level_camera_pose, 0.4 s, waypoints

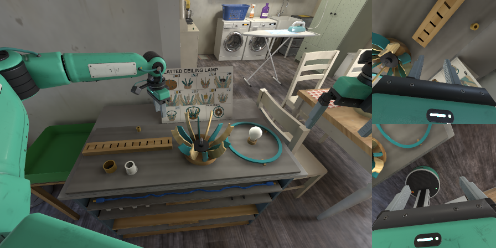R 378 266 278, 0 100 0, 97 0 -24, 110. L -112 414 535, 0 100 -1, -59 1 80, 44. Base. Head 14 42. Camera 604, 0 67 74, 100 0 0
R595566320500600500597500476110 L472604384500600499441501580044 B500500500 E500500

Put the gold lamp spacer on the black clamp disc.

R595567320 L454607392500600500520500598044
